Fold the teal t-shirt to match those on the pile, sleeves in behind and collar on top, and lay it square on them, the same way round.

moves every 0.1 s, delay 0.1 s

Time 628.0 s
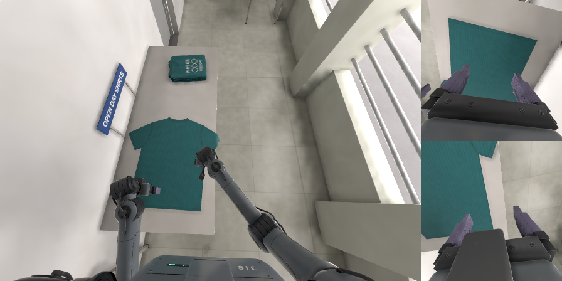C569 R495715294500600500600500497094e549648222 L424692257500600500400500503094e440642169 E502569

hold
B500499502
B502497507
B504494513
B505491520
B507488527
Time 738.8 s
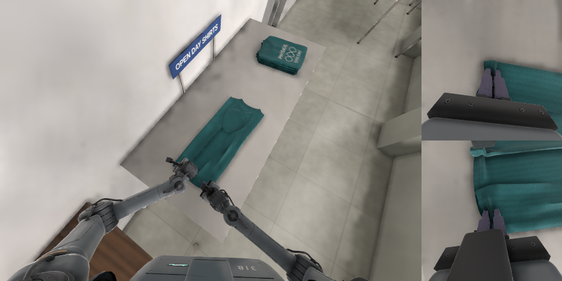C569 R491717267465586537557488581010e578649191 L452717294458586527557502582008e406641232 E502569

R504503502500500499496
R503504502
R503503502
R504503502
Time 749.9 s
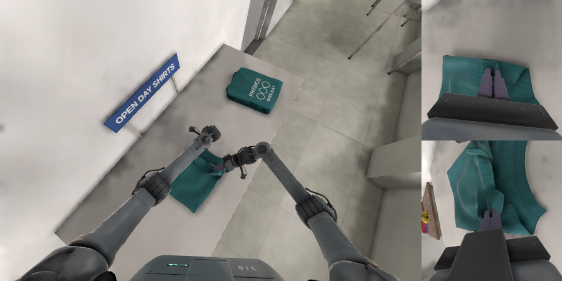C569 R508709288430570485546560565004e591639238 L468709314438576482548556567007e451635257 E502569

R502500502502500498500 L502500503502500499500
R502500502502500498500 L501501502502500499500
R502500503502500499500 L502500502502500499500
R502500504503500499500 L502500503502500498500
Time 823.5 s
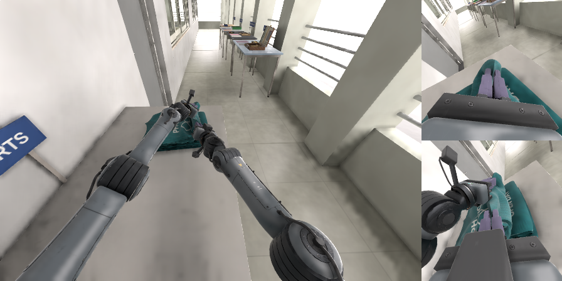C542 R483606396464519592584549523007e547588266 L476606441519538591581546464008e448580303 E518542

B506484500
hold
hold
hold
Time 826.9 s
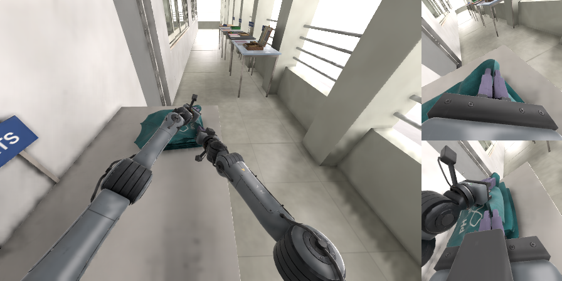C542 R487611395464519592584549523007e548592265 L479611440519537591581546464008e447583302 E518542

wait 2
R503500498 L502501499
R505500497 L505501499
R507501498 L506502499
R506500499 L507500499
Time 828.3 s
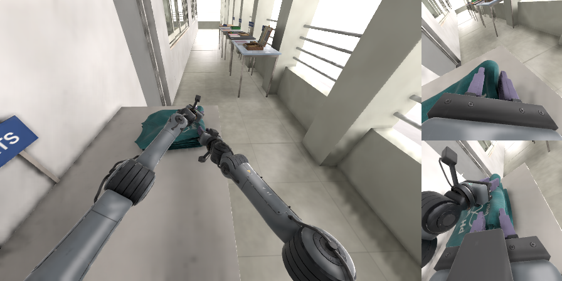C542 R490612394464519592584550523034e553593265 L482612439519537591581546464034e449584302 E518542

R503498499 L503499500e511485499
R506497498 L506495499
R510496497 L509493498e495505501
R511494496 L512493496e486511503
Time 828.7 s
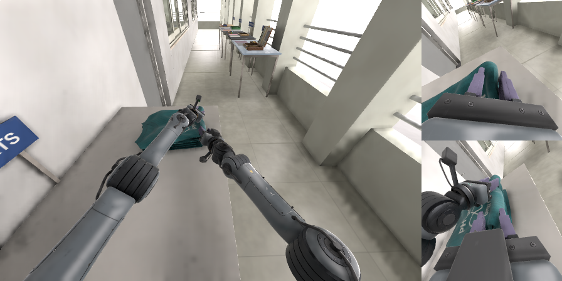C542 R492611394464519592584550523034e555593265 L484610439519537591581546464034e453579302 E518542

R511491496 L513496494e492500502
R513488495 L513490494e497495501
R515485494500500499500 L515486493e492497502
R515482491500500498516 L514483491499499499516e485498503
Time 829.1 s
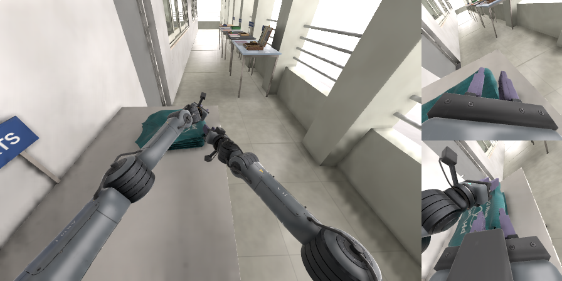C542 R499606391465519592584549523034e566592264 L491606436519537591581546464034e448581303 E518542

R513478487501499496500 L512478487499498496500e481499503
R511475484502499495537 L511474484499498494537e477499503
R510472481503499494500 L510472480499498494500
R509472478503498492540e527484493 L510472477498497493540
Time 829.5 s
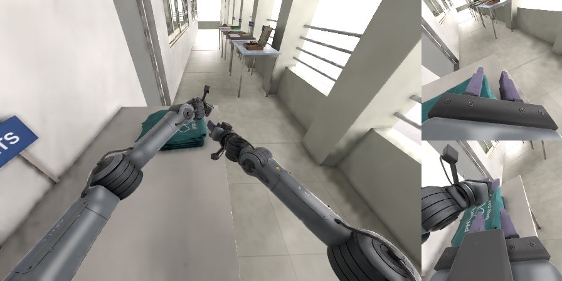C542 R504594384465518592587542525051e578588261 L496595429519537591585539466052e438580304 E518542

R507475476503498491540e526483492 L508474476498497492540
R506476475503498492529e523485492 L506476476498497492527
R504482479502498494500 L503482479498497493500
R503487484502499495500 L503487484499498495500
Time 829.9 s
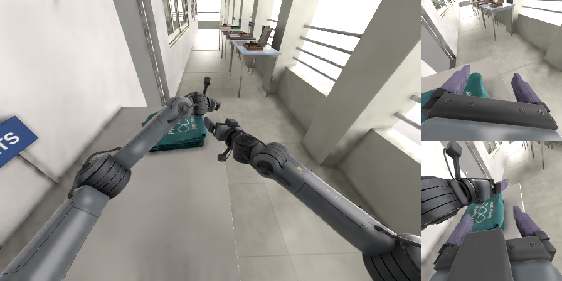C542 R507584373464519592591530529094e588581258 L499584418519538591591528469094e431581304 E518542

R501492491 L502493491
R500497497 L501497497500500499500
hold
hold
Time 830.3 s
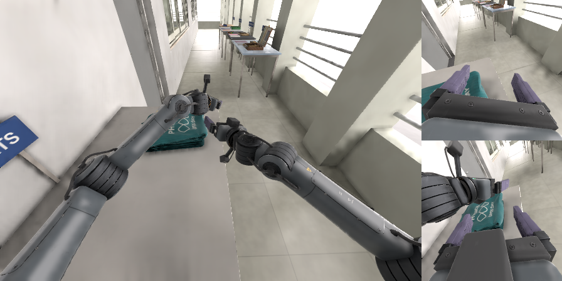C542 R507582371465519592591528530094e590580257 L500582416519537591592526470094e430582304 E518542

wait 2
R500500500
R500498500 L500498500
R500494500e500493500 L500494500e501495500
R500491500e500488500 L500491500e500490500
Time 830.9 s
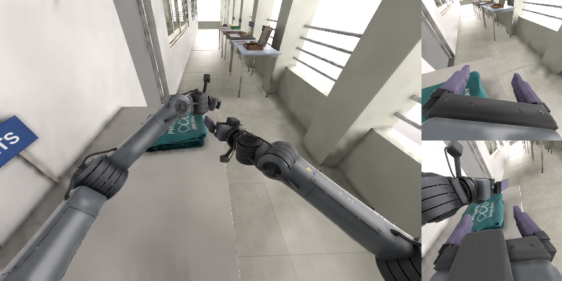C542 R507582371465519592591528530094e590580257 L500582416519537591592526470094e430581304 E518542

R500488500e500487500 L500488500e500487499
R500485500e500485500 L500485500e501486499
R500482500e500482500 L500483500e500482499
R500480500e500480500 L500481500e500479500
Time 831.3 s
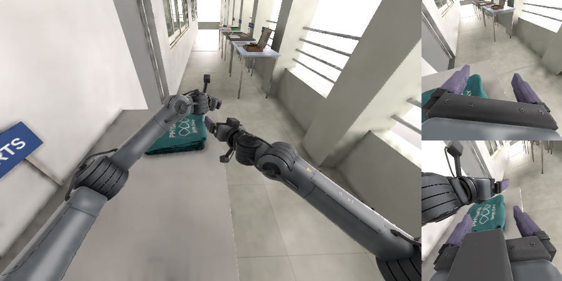C542 R507582371465519592591528530094e590580257 L500583416519537591592526470094e430582304 E518542

R500477500e499479500 L500476500e501478500
R500475501e499478501 L499474501e502477500
R500480500e499481500 L500480500e501481500
R500483500e500483500 L500483500e501483499
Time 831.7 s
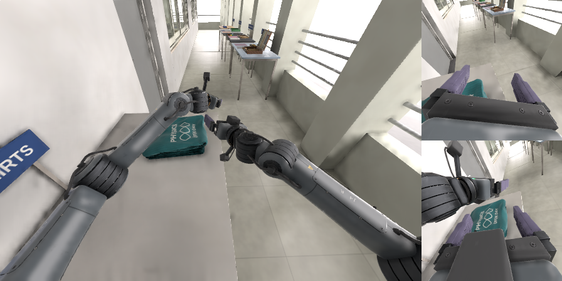C542 R507580371465519592591528530094e590579257 L499580416519537591592526470094e430581304 E518542

R500481500e500481500 L500482499e500480499
R500479500e500478500 L500478500e500478500
R500481500e500480500 L500480501e501481500
R500484500e500484500 L500484500e500485500
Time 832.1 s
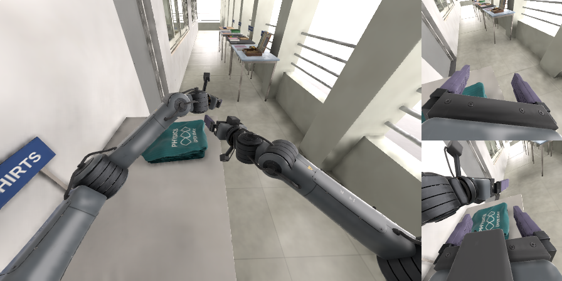C542 R507581371465519592591528530094e590580257 L499580416519537591592526470094e430582304 E518542

R500483500e500484500 L500483499e501483499
R500481500e500482500 L500482500e500481500
R500481500e500481500 L500481501e500481500
R500482500e500482500 L500482500e501482499
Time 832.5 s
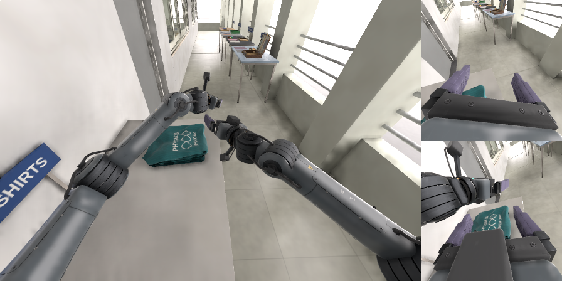C542 R507580371465519592591528530094e590579257 L499580416519537591592526470094e431581304 E518542

R500482500e500482500 L500482499e501482499
R500482500e500481500 L500482499e500481499
R500479500e500479500 L500479500e500479500
R500481500e500481500 L500481501e501481500
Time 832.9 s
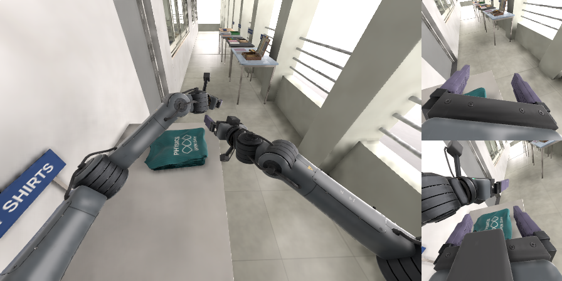C542 R507580371465519592591528530094e590579257 L499580416519537591592526470094e430581304 E518542

R500484500e500484500 L500484500e501483499
R500484500e500483500 L500484500e500483500
R500483500e500483500 L500483500e500483500
R500484500e500484500 L500484500e501484499
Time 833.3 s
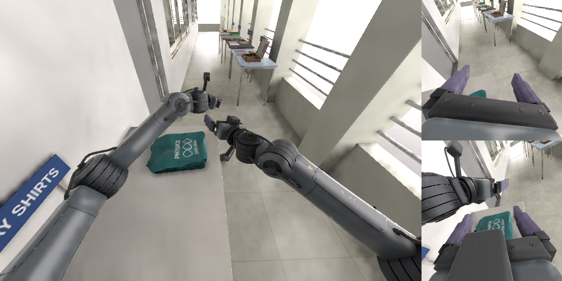C542 R507580371465519592591528530094e590580257 L499580416519537591592526470094e431582304 E518542

R500483500e500483500 L500483500e501482499
R500481500e500481500 L500481500e500481500
R500481500e500481500 L500481500e500481500
R500483500e500483500 L500483500e500484500
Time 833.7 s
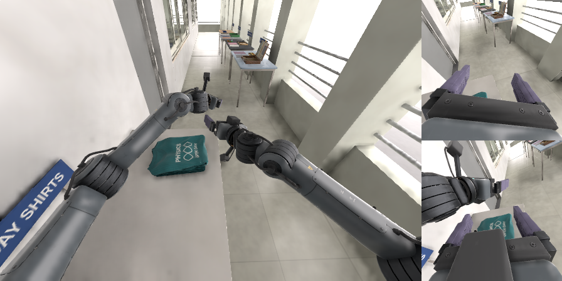C542 R507580371465519592591528530094e590579257 L500580416519537591592526470094e430580304 E518542

R500483500e500483500 L500483500e500484500
R500480500e500481500 L500480500e500480500
R500480500e500480500 L500480500e500480500
R500482500e500482500 L500482500e500482500
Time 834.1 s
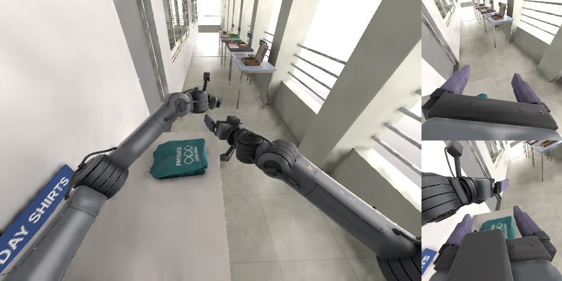C542 R507580371465519592591528530094e590580257 L499580416519537591592526470094e431582304 E518542

R500483500e500483500 L500483500e500482500
R500483500e500482500 L500482500e500482500
R500483500e500482500 L500483500e501483499
R500480500e500481500 L500481500e500481500
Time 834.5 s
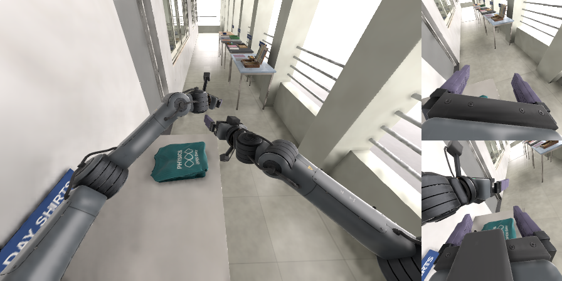C542 R507581371465519592591528530094e590580257 L499580416519537591592526470094e431582304 E518542

R500480500e500480500 L500480500e500479500
R500483500e500482500 L500482500e500482500
R500485500e500485500 L500486500e500485500
R500484500e500485500 L500485500e500485500
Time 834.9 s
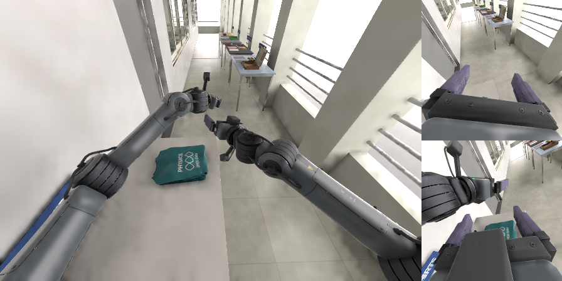C542 R507580371465519592591528530094e590579257 L499580416519537591592526470094e431580304 E518542

R500483500e500483500 L500483500e500483500
R500484500e500484500 L500483500e500483500
R500484500e500485500 L500484500e500485500
R500483500e500483500 L500483500e500483500
